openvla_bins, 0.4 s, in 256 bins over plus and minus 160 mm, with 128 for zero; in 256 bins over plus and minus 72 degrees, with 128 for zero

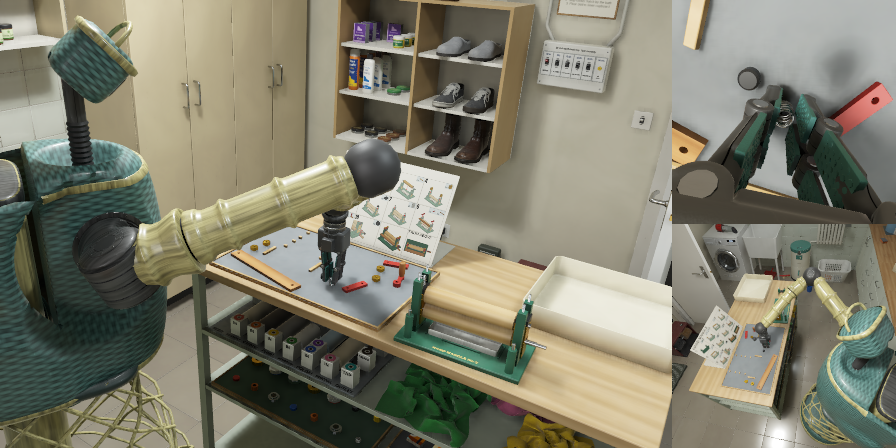R -10 145 1769, -4 91 41, 90 21 -38, 16. Base. Camera 908, 4 -91 -41

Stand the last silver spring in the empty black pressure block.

144 100 104 128 128 128 26 128 128 128
